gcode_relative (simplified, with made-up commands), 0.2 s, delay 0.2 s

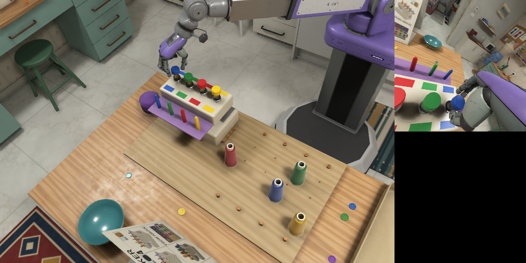R 712 -404 257, -1 -1 -100, 90 -44 -1, 38, tips 15 21 122, 23 74 123, 6 74 123, -9 31 79, -18 32 70. Base. Camera 1230 266 1037, -37 -45 -81, -65 75 -11

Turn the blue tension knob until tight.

G91 G1 X0.0 Y0.0 Z0.0 A-0.1 B-0.2 C18.3 S29.1
M100 (thumb) 0.0 4.8 0.0
M100 (index) 0.0 -7.2 0.0
M100 (middle) 0.0 -4.0 0.1
